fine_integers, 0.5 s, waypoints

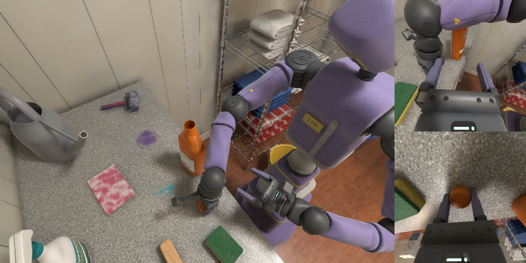R 468 -52 17, 13 -2 -99, -13 -99 0, 38. L 353 -4 147, 30 -94 -13, -95 -31 0, 68. Camera 595 127 711, -31 -51 -80, -84 55 -2
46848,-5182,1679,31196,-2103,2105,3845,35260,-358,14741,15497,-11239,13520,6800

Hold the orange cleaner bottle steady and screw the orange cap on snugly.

46848,-5182,3479,31160,-2098,2079,2773,35229,-386,14757,15499,-11236,13521,6800
